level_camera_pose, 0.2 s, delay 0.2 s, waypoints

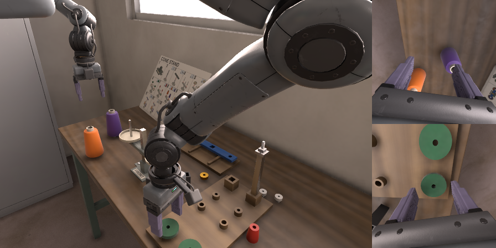R -43 471 411, 0 100 0, -58 0 -81, 66. L -376 344 909, 0 100 0, 87 1 50, 76. Base. Camera 528, 0 46 89, 100 -1 0
R489618353500600500442500419066 L406586477500600500587501550076 B500500500

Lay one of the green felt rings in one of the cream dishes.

L405586478500600500587500549076
